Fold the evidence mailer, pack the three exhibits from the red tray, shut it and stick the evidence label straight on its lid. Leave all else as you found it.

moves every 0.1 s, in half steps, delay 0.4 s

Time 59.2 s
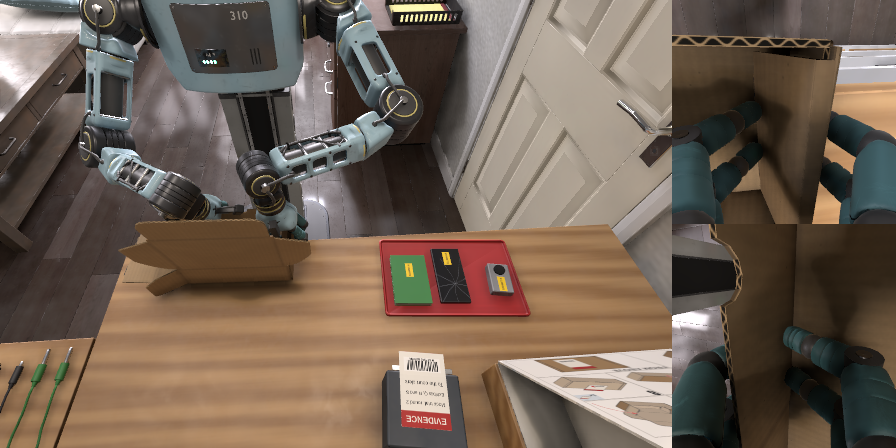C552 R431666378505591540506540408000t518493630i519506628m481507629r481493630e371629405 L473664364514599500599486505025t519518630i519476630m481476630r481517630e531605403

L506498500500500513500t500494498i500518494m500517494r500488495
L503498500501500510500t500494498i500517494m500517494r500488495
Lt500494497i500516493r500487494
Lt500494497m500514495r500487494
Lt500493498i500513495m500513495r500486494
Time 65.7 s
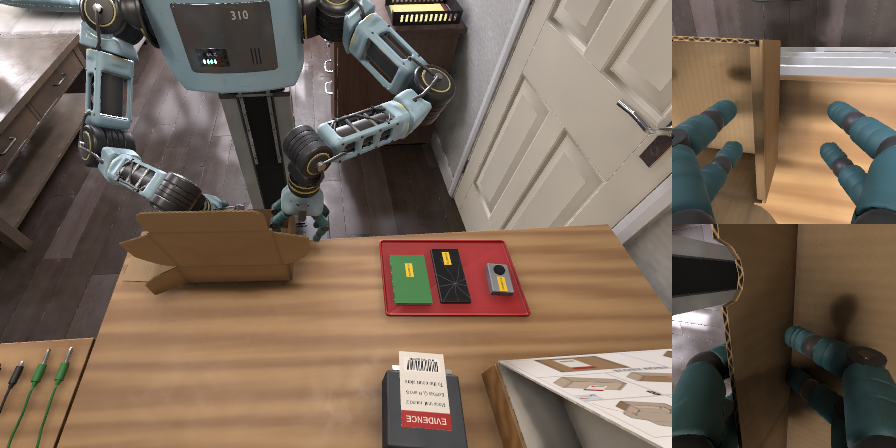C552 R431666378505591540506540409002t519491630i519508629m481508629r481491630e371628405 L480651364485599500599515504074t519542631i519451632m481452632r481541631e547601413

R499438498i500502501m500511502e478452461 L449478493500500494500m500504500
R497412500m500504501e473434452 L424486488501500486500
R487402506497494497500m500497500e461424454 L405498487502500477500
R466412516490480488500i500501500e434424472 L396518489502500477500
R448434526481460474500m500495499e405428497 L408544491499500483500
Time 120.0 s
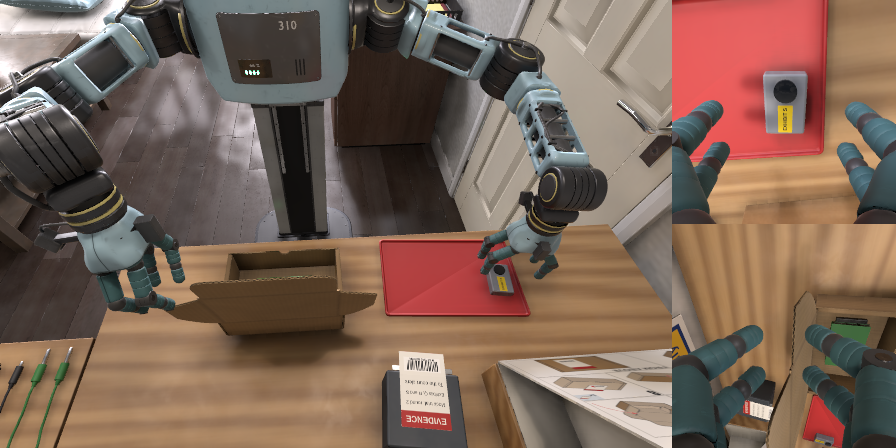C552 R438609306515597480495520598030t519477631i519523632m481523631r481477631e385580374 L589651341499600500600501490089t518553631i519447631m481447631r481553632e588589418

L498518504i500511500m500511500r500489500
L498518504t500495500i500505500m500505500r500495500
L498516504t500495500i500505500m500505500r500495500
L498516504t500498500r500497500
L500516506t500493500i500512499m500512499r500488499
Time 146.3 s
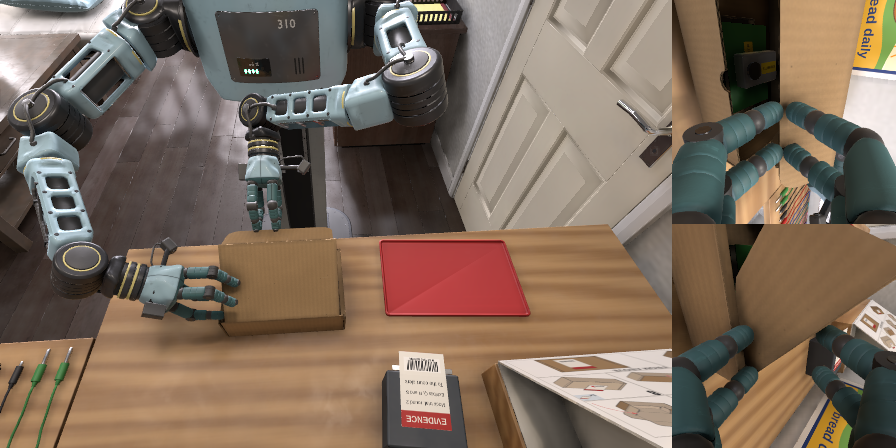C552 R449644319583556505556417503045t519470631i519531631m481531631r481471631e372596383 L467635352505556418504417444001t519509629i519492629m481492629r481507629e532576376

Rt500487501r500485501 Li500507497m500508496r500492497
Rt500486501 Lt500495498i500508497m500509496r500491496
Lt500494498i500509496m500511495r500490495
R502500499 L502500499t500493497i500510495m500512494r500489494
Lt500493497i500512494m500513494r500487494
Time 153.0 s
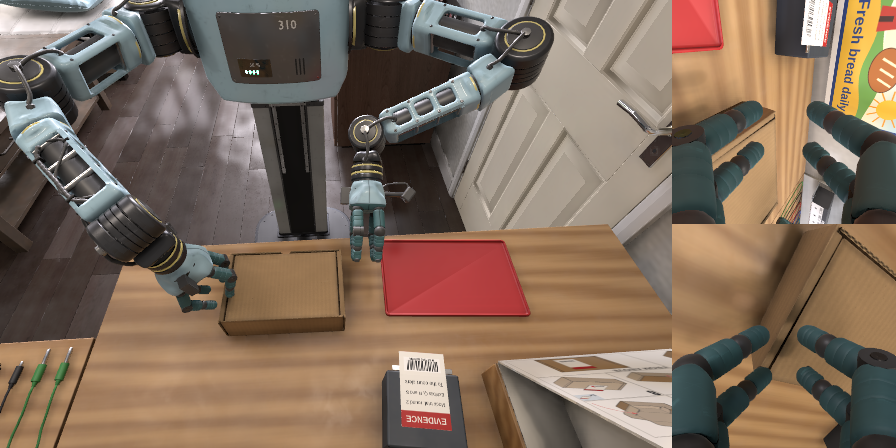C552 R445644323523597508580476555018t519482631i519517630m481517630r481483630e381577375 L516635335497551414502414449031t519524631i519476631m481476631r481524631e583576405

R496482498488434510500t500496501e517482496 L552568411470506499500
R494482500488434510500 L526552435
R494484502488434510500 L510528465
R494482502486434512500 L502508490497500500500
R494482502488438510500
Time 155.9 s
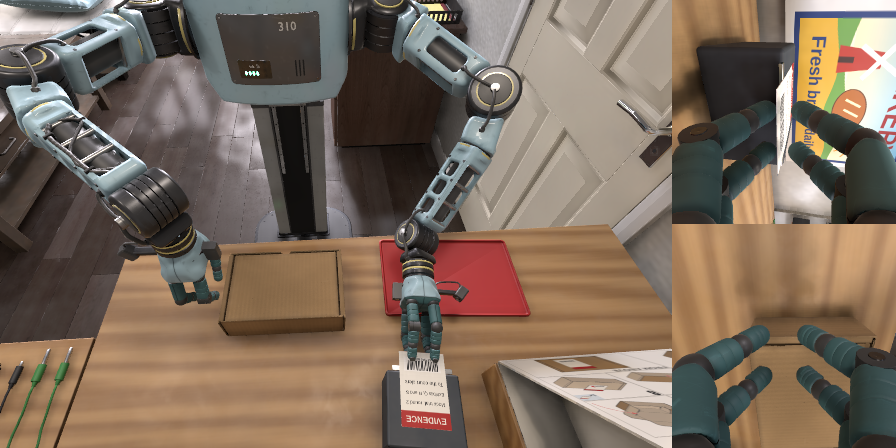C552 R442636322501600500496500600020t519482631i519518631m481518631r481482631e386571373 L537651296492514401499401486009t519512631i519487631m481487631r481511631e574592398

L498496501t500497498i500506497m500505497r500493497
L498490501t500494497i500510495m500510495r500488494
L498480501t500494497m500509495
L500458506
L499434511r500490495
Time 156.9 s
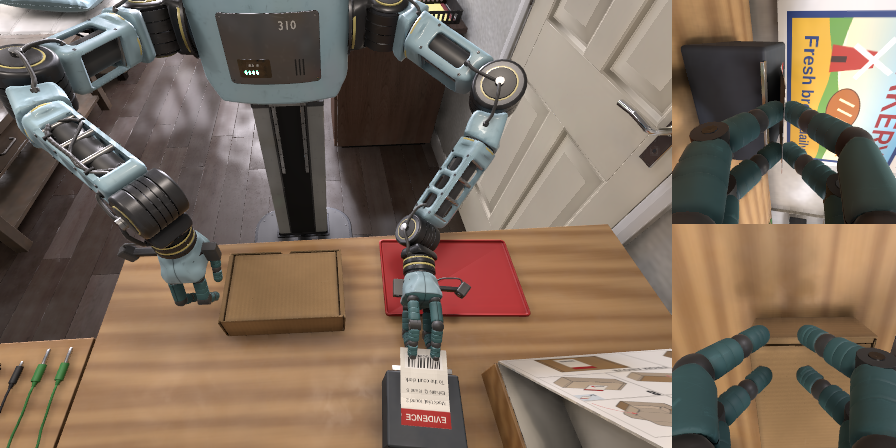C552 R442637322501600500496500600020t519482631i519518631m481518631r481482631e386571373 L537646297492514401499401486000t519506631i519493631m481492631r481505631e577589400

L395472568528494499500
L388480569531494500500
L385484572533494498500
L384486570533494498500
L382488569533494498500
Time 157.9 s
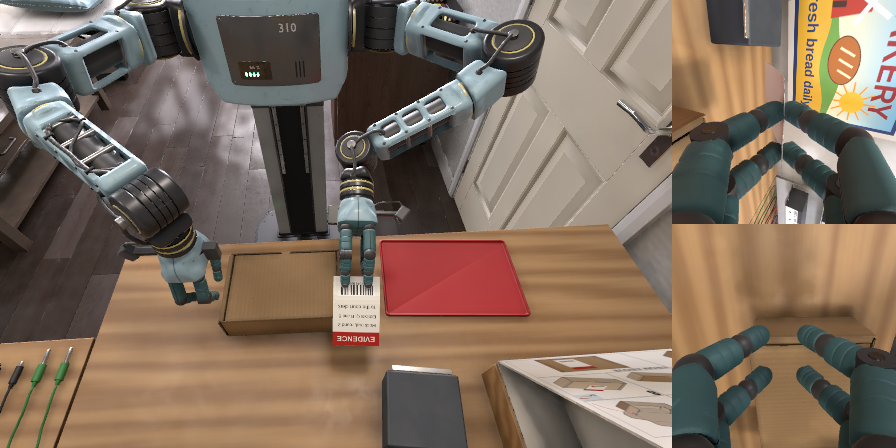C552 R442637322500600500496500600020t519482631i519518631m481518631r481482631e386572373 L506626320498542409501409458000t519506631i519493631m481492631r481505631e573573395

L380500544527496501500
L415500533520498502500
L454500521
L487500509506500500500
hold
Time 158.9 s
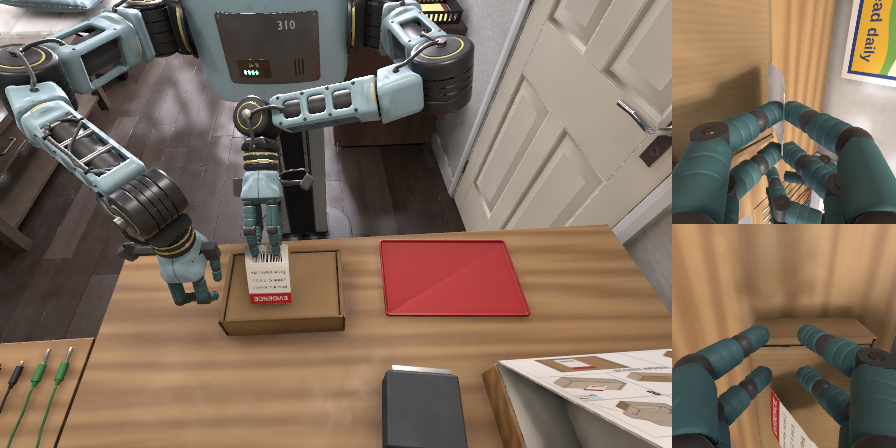C552 R442637322501600500496500600020t519482631i519518631m481518631r481482631e386571373 L470627335503567426503426433000t519506631i519493631m481492631r481505631e542570378

L497522503
L498524501
L500526503500498500500
L501526507
L499528514
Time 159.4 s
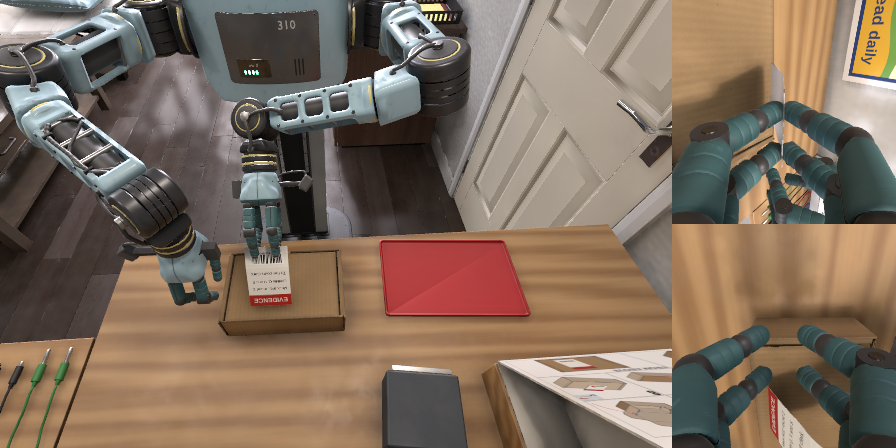C552 R442637322501600500496500600020t519482631i519518631m481518631r481482631e386571373 L469628335505567426505426433000t519506631i519493631m481492631r481505631e540571378

R521504503 L500534521
R562510505 L499540530498502501500
R599518508 L503546531498504501500
R621524510 L505548530500504500500
R618530509 L505546525500504500500
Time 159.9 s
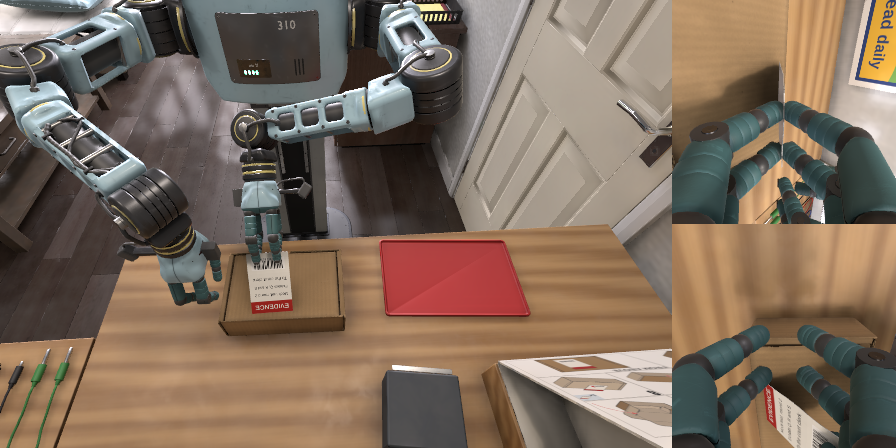C552 R442637322501600500496500600020t519482631i519518631m481518631r481482631e386571373 L469634336507567426506426433000t519506631i519493631m481492631r481505631e538575377

R603534510e594522490 L504540520500504500500
R575538507 L502530514500504500500
R545540506 L501518510
R524540506
R510538505
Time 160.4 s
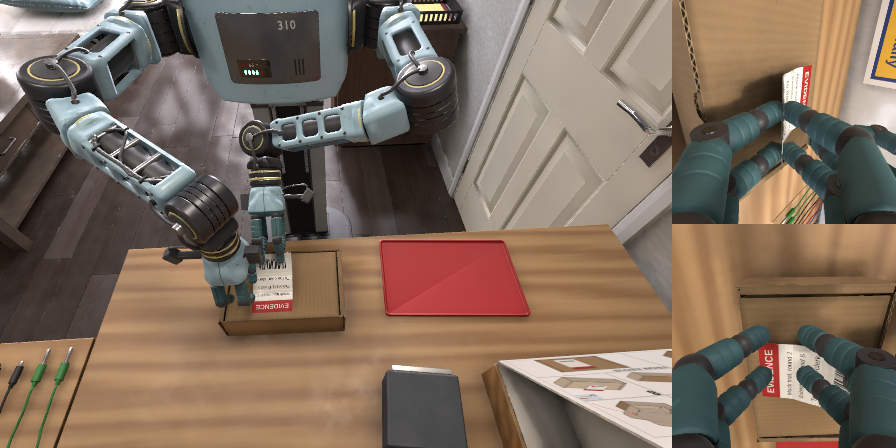C552 R460641322500600500496500600020t519482631i519518631m481518631r481482631e401575370 L469643341505567426505426433000t519506631i519493631m481492631r481505631e537579377

R503530503
hold
hold
hold
Rr500499501 Lt500496498i500507497m500506498r500493497
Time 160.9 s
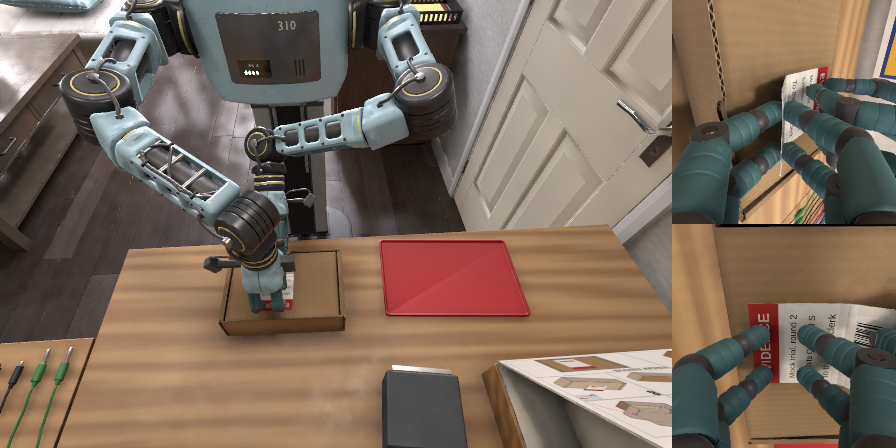C552 R470649323500600500496500600020t519482631i519518631m481518631r481482631e411579369 L469647342504567426504426433000t519506631i519493631m481492631r481505631e537581377

Rm500500501 L500496503t500499499i500502499m500502499r500497499
Lt500501500i500499500m500499500r500501500
Lt500503500i500497500m500497500r500503500
Ri500501501r500498501 Lt500505500i500495500m500495500r500505500
Rt500499501 Lt500508500i500492500m500491500r500510500
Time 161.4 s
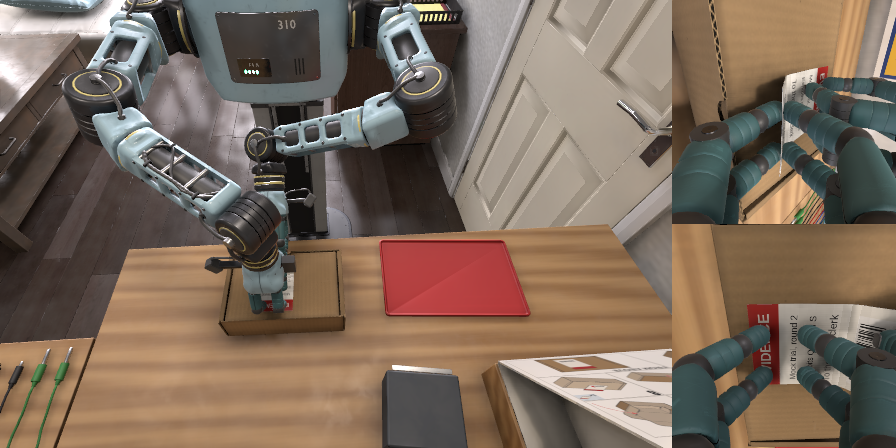C552 R470649323500600499496501600019t519482631i519518631m481518631r481483630e411579369 L469647342504567426504426433000t519506631i519493631m481492631r481505631e537581377

Li500494500m500492499r500508500
L500498506i500497500m500493499
L499498508
Rm500500501 L499498511m500497499
Rt500499501r500497502 L499498511m500498499
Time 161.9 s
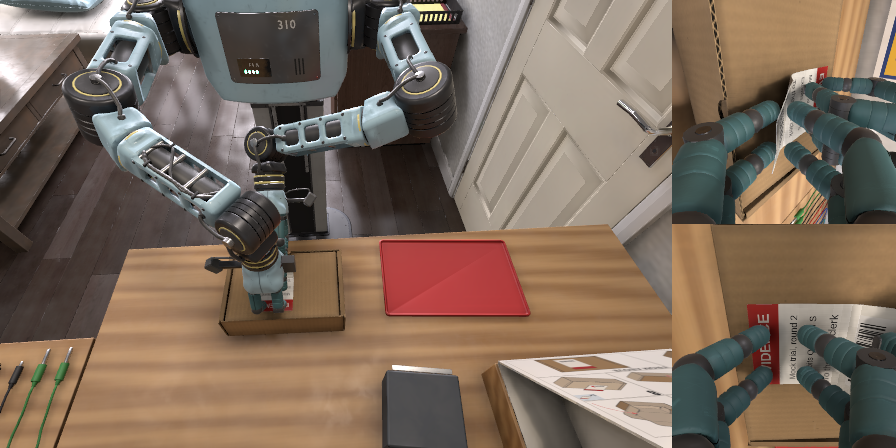C552 R470649323501600499496501600019t519482631i519518631m481518631r481483631e411579369 L469647343504567426504426433007t519511631i519488631m481486632r481509631e538581377

L499498514
Lm500499499
hold
L499496508m500500499
Rr500496501 Lm500504500
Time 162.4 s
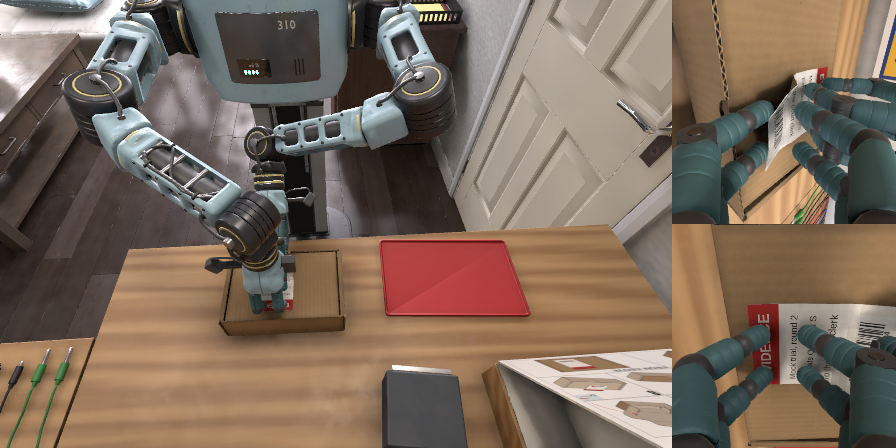C552 R470649323500600499496501600019t519482631i519518631m481518631r481483631e411579369 L469647343505567425504425434014t519515631i519485631m481481631r481515631e537581377

hold
Lm500504501
hold
Ri500502501
Rm500501501 L502502496
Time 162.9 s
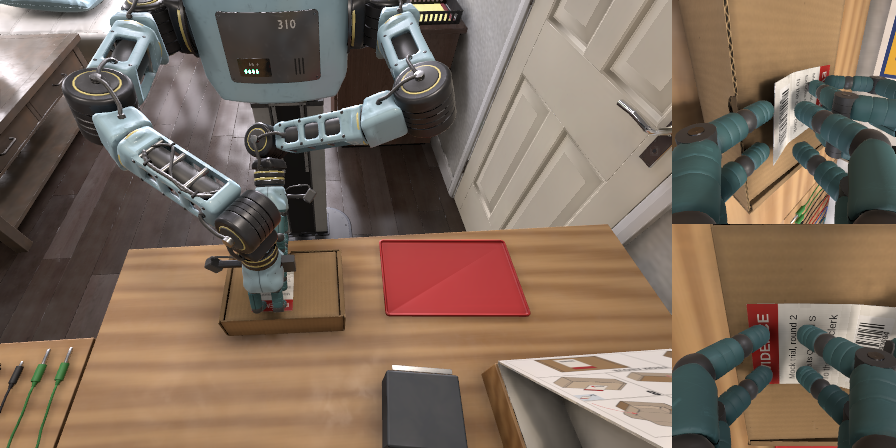C552 R470649323501600499496501600019t519482631i519517631m481518631r481482631e411579369 L469646345504567426504426433014t519515631i519485631m481481630r481515631e537581377

hold
Rr500496501
Ri500503500
hold
hold
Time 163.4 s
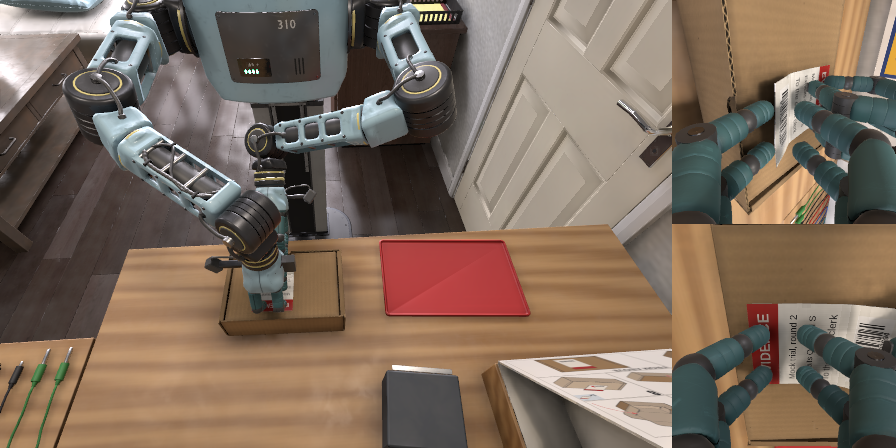C552 R470649323501600499496501600019t519482631i519517631m481518631r481482631e411579369 L469646344504567426504426433014t519515631i519485631m481485631r481515631e538581377

L501500510t500512500i500488500m500488500r500512500
R498518501m500502500 L503498521t500515500i500485500m500485500r500515500
R498516501 L522488544506500500500
R500512503 L548478556511500501500
R499510517t499499501i500500501 L586468545521500500500m500492500
R497510534 L615456518533500501500m500497500
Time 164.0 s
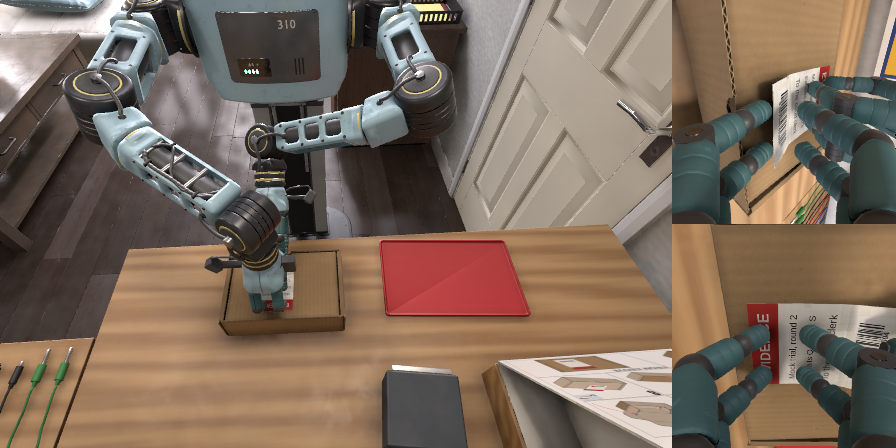C552 R470649323501600499496501600021t519482631i519519631m481518631r481482631e411579369 L469646345504567426504426433024t519521631i519480632m481480631r481520632e538581377

R497510558i500500501 L629442488548500501500e643434570
R495512575m500501501e460490500 L629430466559498502500
R494512582r500501500 L621418454568498503500
R493512575t500502499m500503502r500502500 L610418451568500505500
R494512555m500502501r500503500 L577438464551500507500
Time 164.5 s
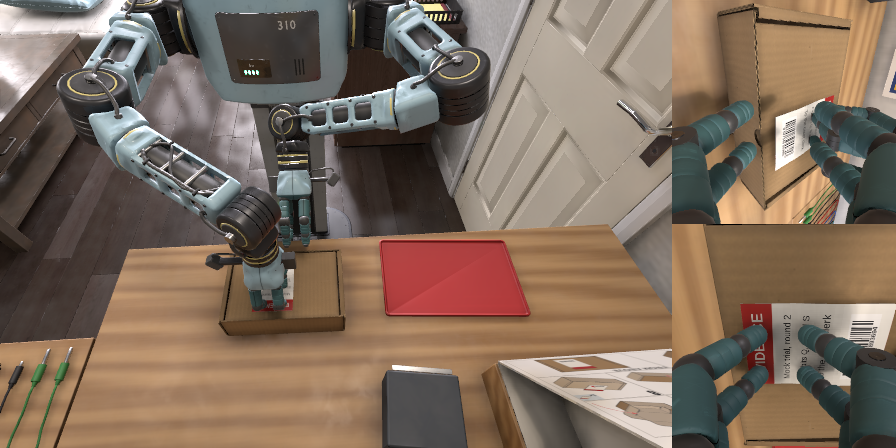C552 R470649325500600498496502600021t518480632i519517631m481518631r481478632e409579369 L484641352503576435504435424044t519530631i519470632m481469631r481530631e551577381

R494508534t501504499i500501500m500500499r500503500 L540464479
R496492517t501503499i500500499m500499499r500505499
R489472509t501501500r500507499
R455446499r500507499
R414426495t500499500r500502499e428462514
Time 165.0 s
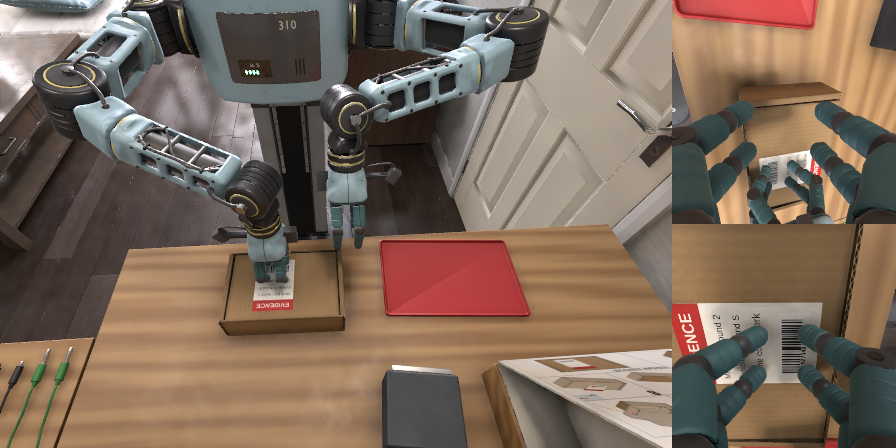C552 R470649338501600498496502600021t518481631i519519632m481519632r481477632e402576370 L506628344501596472505472404044t519530631i519470631m481470631r481530631e572567395

R383416492e401454526
R370414490r500499500
R367414489
R375418489
R410440493
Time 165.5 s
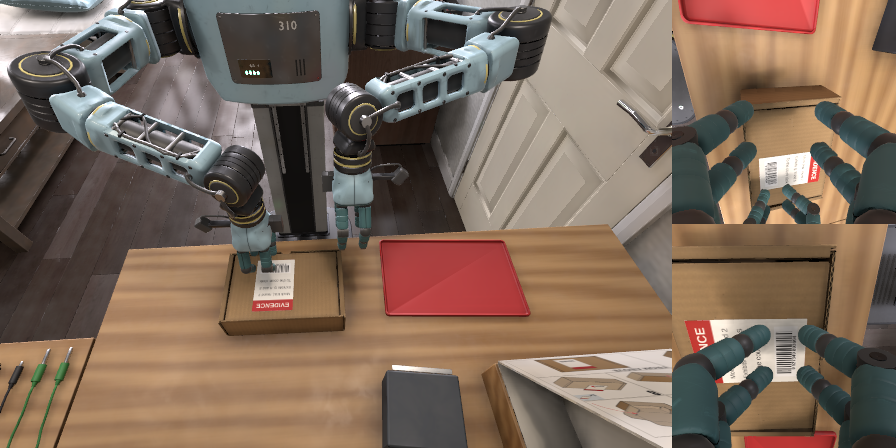C552 R462641339501600499496501600020t519482631i519518631m481518631r481483631e395573371 L507627344501597474505474403044t519530631i519470631m481470631r481530631e573566395

hold
hold
hold
hold
hold
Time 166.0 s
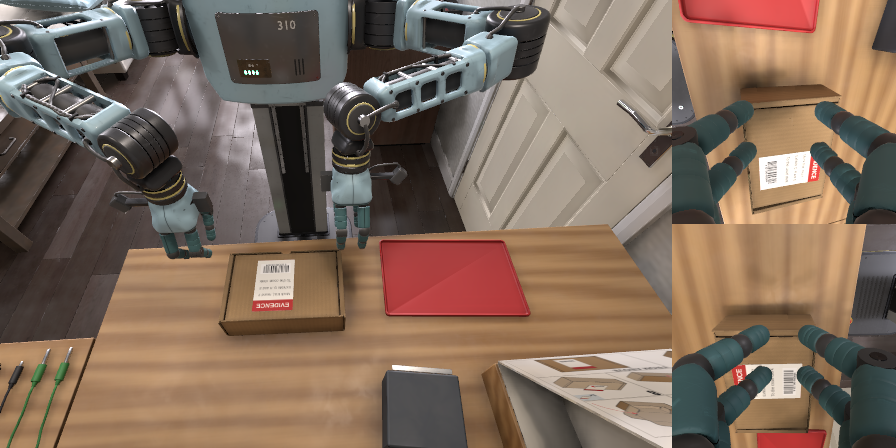C552 R438625337501600499496501600020t519482631i519518631m481518631r481482631e375566379 L507627344501597474505474404044t519530631i519470631m481470631r481530631e573566395

hold
hold
L500498506
hold
hold
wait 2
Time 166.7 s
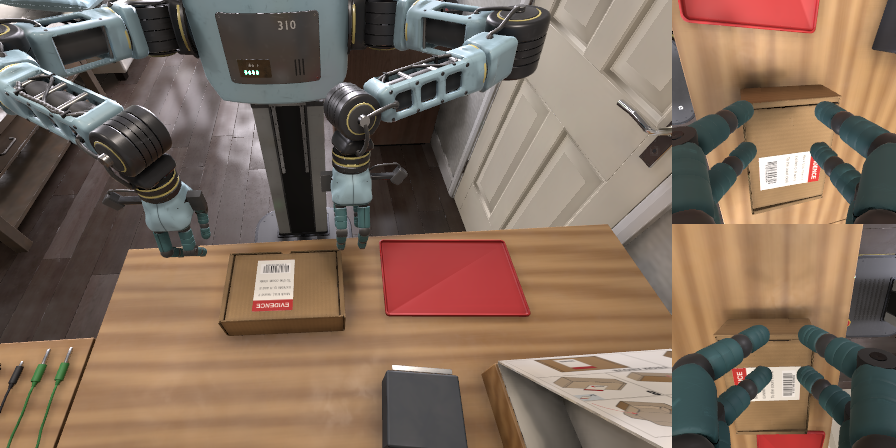C552 R437625337501600500496500600020t519482631i519518631m481518631r481482631e374566380 L507627344501597474505474404044t519530631i519470631m481470631r481530631e573566395

hold
hold
hold
hold
hold
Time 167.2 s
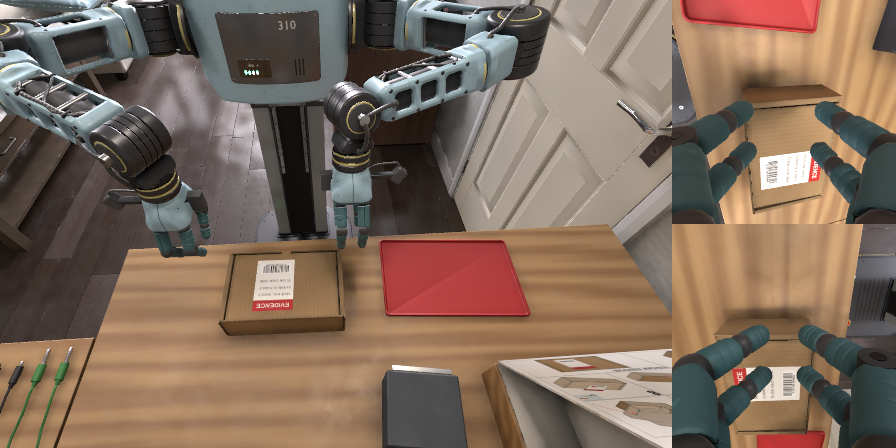C552 R437625337501600500496500600020t519482631i519518631m481518631r481482631e374566380 L507627344501597474505474404044t519530631i519470631m481470631r481530631e573566396

hold
hold
hold
hold
hold
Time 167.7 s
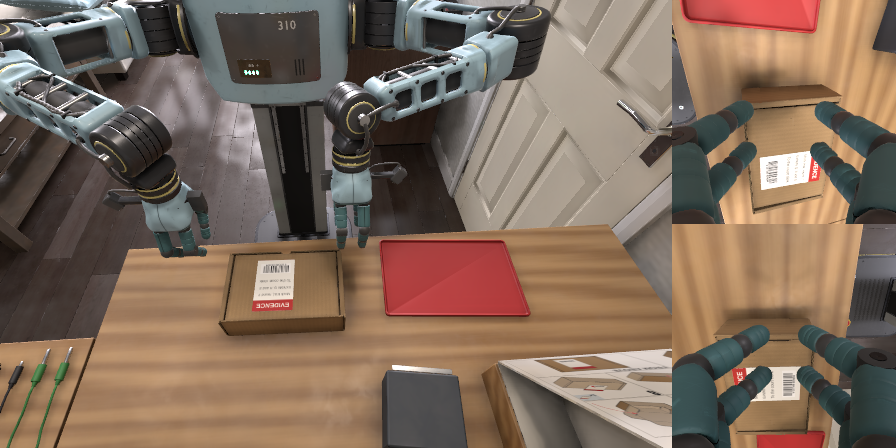C552 R437625337501600500496500600020t519482631i519518631m481518631r481482631e374566380 L507627344501597474505474404044t519530631i519470631m481470631r481530631e573566396

done
